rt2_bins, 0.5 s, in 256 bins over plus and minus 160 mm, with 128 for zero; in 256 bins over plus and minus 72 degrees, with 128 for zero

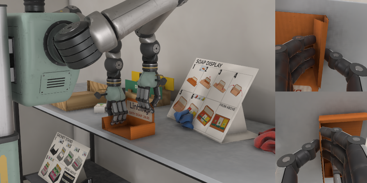R 485 -48 102, 0 0 -100, -100 0 0, 0, tips 0 -8 144, 23 6 146, 0 5 146, -23 6 146. L 429 115 29, 0 0 -100, 0 100 0, 9, tips 0 10 143, 23 -16 145, 0 -17 145, -23 -16 146. Base. Camera -469 -1183 453, 61 77 -19, 79 -62 0

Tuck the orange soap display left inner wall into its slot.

0 128 128 128 128 128 128 255 128 128 128 128 128 128 128 128 128 128 128 128 128 128 128 128 128 128 255 128 124 125 128 131 127 128 131 127 128 130 127 128 128 128
